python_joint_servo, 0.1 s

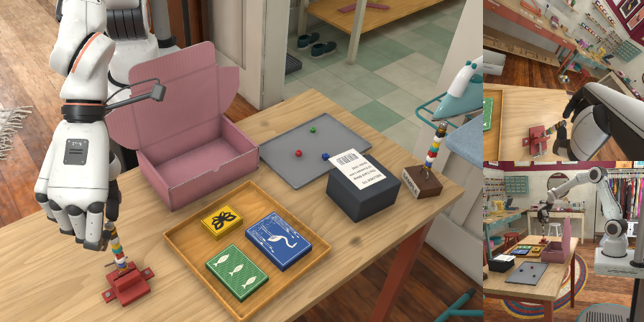R joints 28 19 94 -21 35 10, 659 -326 179, 0 0 -100, 78 -62 0, 10, tips 24 44 154, 25 89 157, 9 62 106, -14 57 94, -30 55 85. Torso joints 480. Base. Camera 1176 -416 782, -59 43 -68, 58 81 0
arm.servo_j([0.494, 0.338, 1.649, -0.373, 0.610, 0.176])
arm.gripper.move(0.010)
arm.move_thumb(0.024, 0.044, 0.154)
arm.move_index(0.025, 0.089, 0.157)
arm.move_middle(0.009, 0.062, 0.106)
arm.move_ring(-0.014, 0.057, 0.094)
arm.move_little(-0.030, 0.055, 0.085)
torso.move(0.480)
base.move(0.000, 0.000, 0.000)

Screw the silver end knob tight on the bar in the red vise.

arm.servo_j([0.495, 0.338, 1.649, -0.369, 0.606, 0.177])
arm.gripper.move(0.009)
arm.move_thumb(0.024, 0.047, 0.154)
arm.move_index(0.025, 0.087, 0.157)
arm.move_middle(0.008, 0.062, 0.106)
